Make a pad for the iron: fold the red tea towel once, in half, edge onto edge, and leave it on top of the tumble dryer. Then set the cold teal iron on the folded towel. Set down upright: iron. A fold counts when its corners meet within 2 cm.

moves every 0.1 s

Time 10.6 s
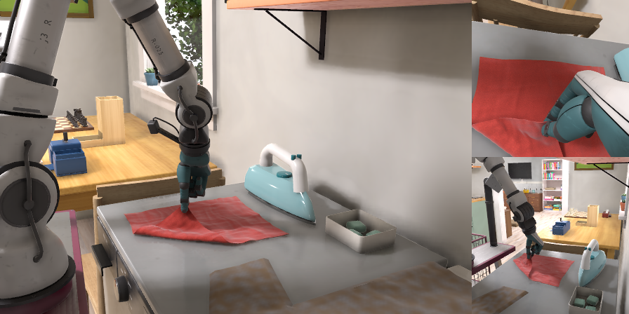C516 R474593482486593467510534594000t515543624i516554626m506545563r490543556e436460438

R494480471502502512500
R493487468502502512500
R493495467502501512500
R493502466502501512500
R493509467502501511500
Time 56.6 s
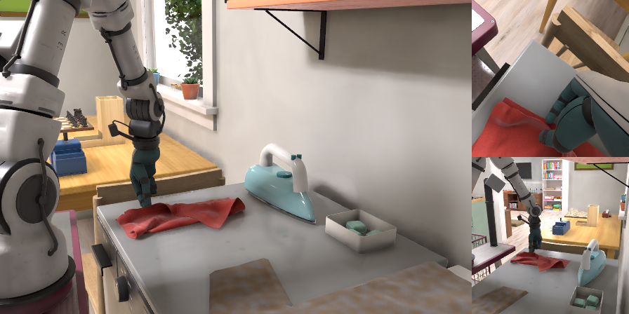C516 R448602505526583450462556573008t515530624i516564625m506543572r490540565e432466458

R499478503506499503500t500495500i499505500m500501502
R504472500509497506500t500498500i500503500r500500501
R512474498511495507500i500502500
R522480494513494508500t500499500
R529487491514493508500
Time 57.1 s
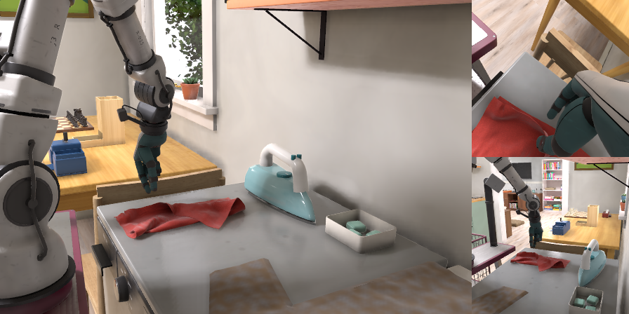C516 R451591506521591464454542578016t515525624i515569625m506544574r490541566e435462444

R533491490514492509500
R533492490514492509500
R534493490513492510500
R533494489513491510500
R532497489512491510500e534511492
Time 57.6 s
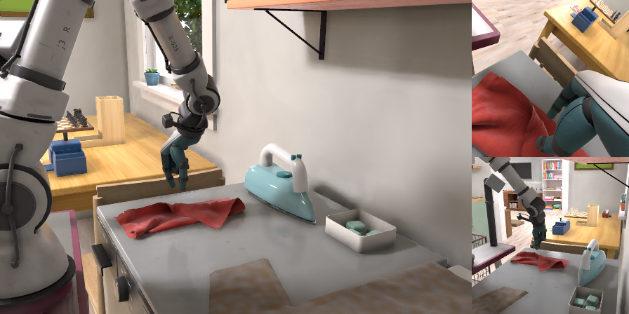C516 R470587501507599492437511577017t515525624i515569625m506544574r490541566e449463434

R533500488512492511500e537514493
R533502488512492511500
R534504486512492512500
R533506486511492512500
R533507486510492512500
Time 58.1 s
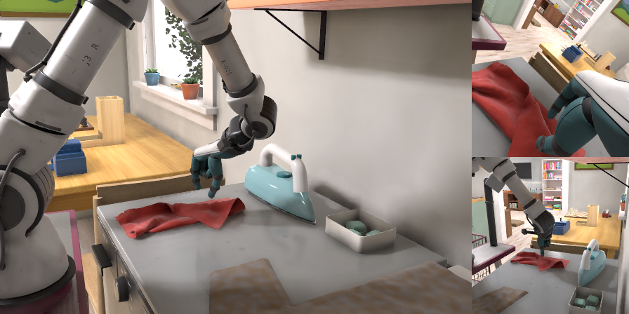C516 R487589495486598513427481566017t515525624i515569625m506544574r490541566e471473430

R531507487509492512500
R530506487509492511500
R526505489508494510500
R519504492506495508500
R510502496
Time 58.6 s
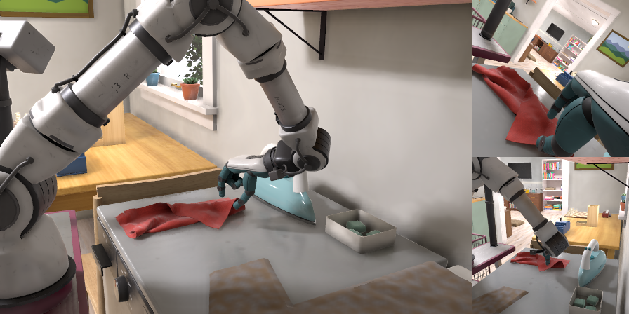C516 R500592490466591524426458552017t515525624i515569625m506544574r490541566e490488425

hold
R499499501500500500500
hold
R499499501500500501500
R498503504502502503500
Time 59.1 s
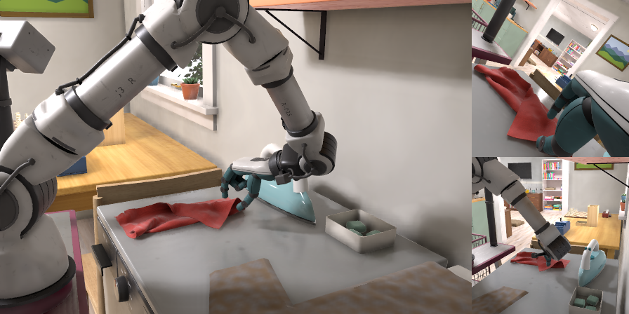C516 R501593489464590525426456551017t515525624i515569625m506544574r490541566e491490425

R497508508504505506500
R497511510506507508500
R496513510507507509500
R495517508505505506500
R493519507503503503500
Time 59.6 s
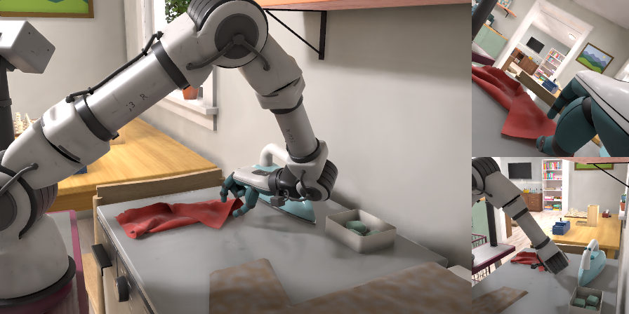C516 R500599494456582536437443553017t515525624i515569625m506544574r490541566e499499423

R489512507501501501500
R485503506
R484498505500501500500
R485499503500503500500
R490499500500505499500e495494499
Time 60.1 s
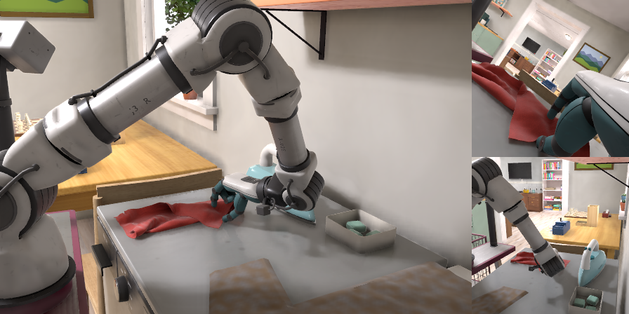C516 R493602497456581538439441554017t515525624i515569625m506544574r490541566e500500423

R494498497500506500500
R496498495500506500500
R497499495500506500500
R497499495500506500500
R496499495500506500500
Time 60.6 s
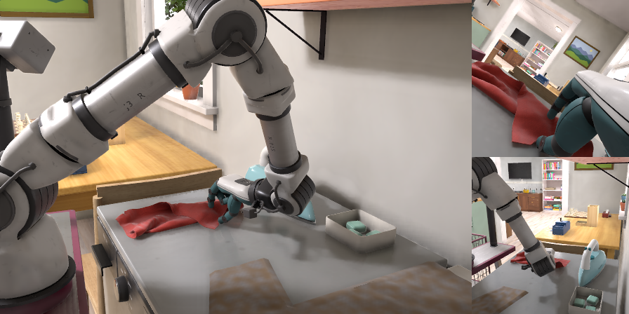C516 R492602495460581543446441560017t515525624i515569625m506544574r490541566e498497420

R497498495500506500500
R496498496500506500500
R497498496500506499500
R496499496500506499500
R497499498
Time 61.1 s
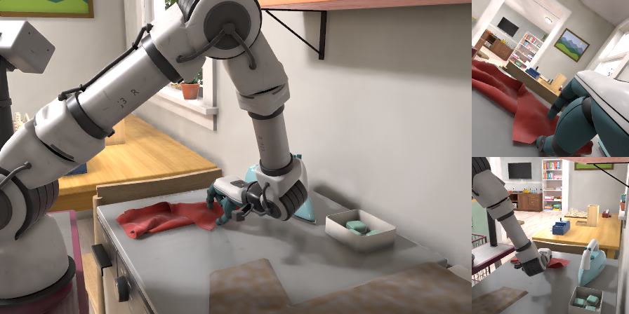C516 R491602493466581547452442566017t515525624i515569625m506544574r490541566e496494415

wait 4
R499498501
hold
hold
hold
R500496500497502498500
R501494499494504497500
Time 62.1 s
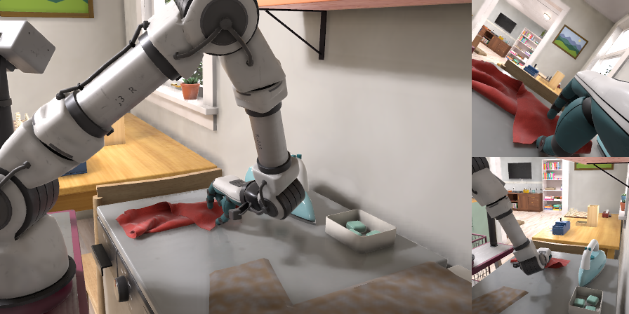C516 R491601492468583546453444568017t515525624i515569625m506544574r490541566e495493415

R501491498492506495500
R502491498490508493500
R500492500488509492500
R498495501487509492500
R496497502486509493500
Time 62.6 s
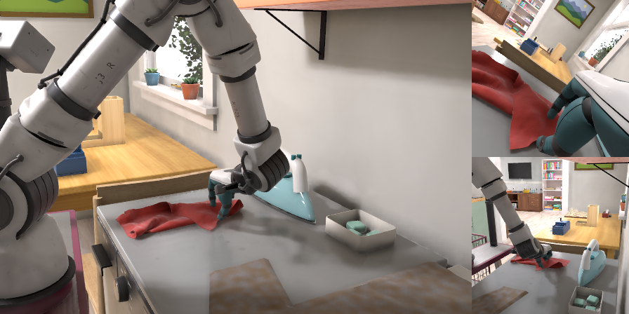C516 R492599491484593532459464584017t515525624i515569625m506544574r490541566e482481418

R497497501486509494500
R497497502486509494500
R497498502486509494500
R497498503487508494500
R497498502487508495500
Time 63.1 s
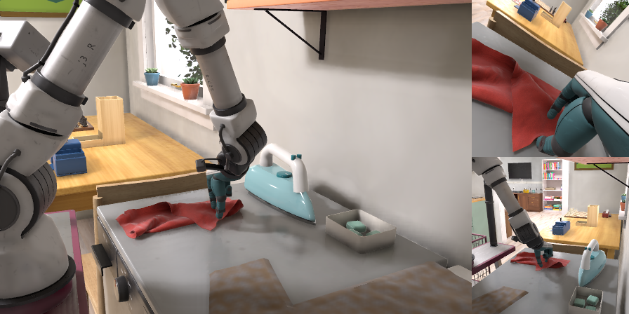C516 R492599491497599510470490595017t515525624i515569625m506544574r490541566e469471425

R497498502489507497500
R497499502492505498500
R498499501495503498500
R499499500498501499500
hold
